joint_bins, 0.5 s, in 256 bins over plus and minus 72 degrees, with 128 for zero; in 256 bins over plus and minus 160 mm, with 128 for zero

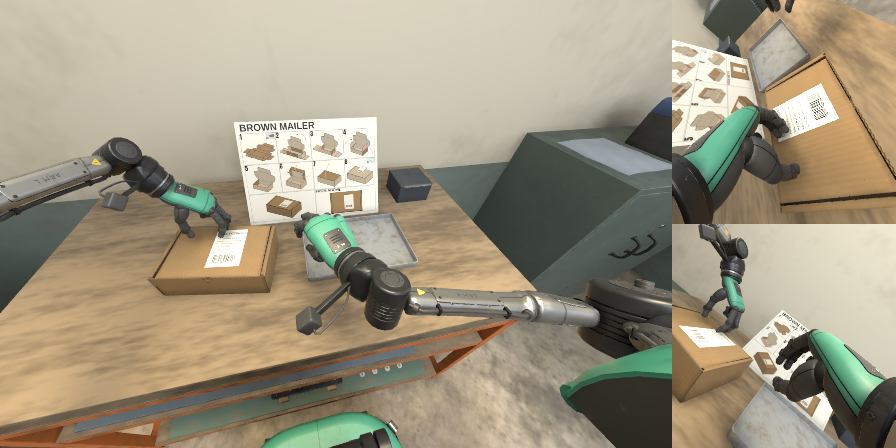R joints 46 53 -71 138 -22 -59 78, 457 -36 156, 63 23 -74, 69 26 67, 18, tips 15 30 124, 24 63 125, 6 64 125, -10 41 66, -22 39 60. L joints 92 41 -94 65 -62 69 109, 587 204 93, 0 12 -99, -5 99 12, 51, tips 15 -13 125, 24 -79 125, 6 -79 125, -10 -40 66, -22 -39 59. Torso joints 234. Base. Head -12 37. Camera 142 -19 508, 70 -17 -70, -21 -98 3

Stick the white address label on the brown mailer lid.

128 128 128 128 128 128 128 50 128 128 128 128 128 128 128 128 128 128 128 128 128 128 128 129 143 127 153 124 123 137 141 128 128 128 127 128 128 128 127 129 128 128 128 128 128 128 128 128 128 128 128 128
